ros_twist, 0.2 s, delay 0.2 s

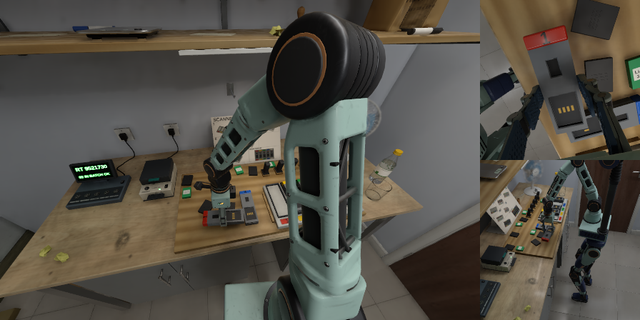R 349 180 96, -1 1 -100, 100 3 -1, 57. Base. Camera 4 131 703, 74 -4 -67, -5 -100 0

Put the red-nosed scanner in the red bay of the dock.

twist: {linear: {x: 0.084, y: -0.223, z: 0.012}, angular: {x: -0.01, y: 0.01, z: -1.25}}
gripper: {position: 0.046}
cmd_vel: {linear: {x: 0.000, y: 0.000}, angular: {z: 0.00}}
